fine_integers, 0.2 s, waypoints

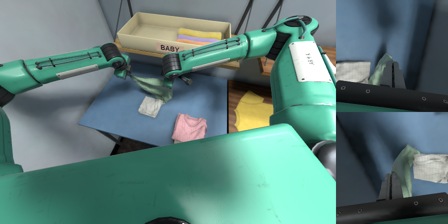R 580 -107 223, 48 -6 -88, -77 45 -45, 2. L 692 121 223, 48 -7 -87, 78 -42 46, 2. Base. Camera 122 -12 691, 49 -9 -87, -18 -98 0
57978,-10676,22346,-14033,23245,-4241,183,69179,12086,22275,23453,14619,5536,207,0,0,0

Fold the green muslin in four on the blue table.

58055,-10174,23406,-14316,23022,-4457,288,69024,12814,23638,23466,14606,5617,247,6,0,5
